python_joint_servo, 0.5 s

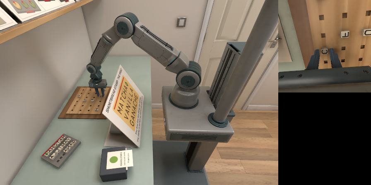R joints 16 50 1 92 -1 37 74, 601 -151 50, 1 0 -100, 100 2 1, 26. Torso joints 615. Base. Camera 265 620 710, 6 -77 -64, -100 -5 -3
arm.servo_j([0.284, 0.880, 0.015, 1.610, -0.016, 0.643, 1.293])
arm.gripper.move(0.026)
torso.move(0.615)
base.move(0.000, 0.000, 0.000)

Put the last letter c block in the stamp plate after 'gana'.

arm.servo_j([0.282, 0.914, 0.012, 1.602, -0.014, 0.617, 1.291])
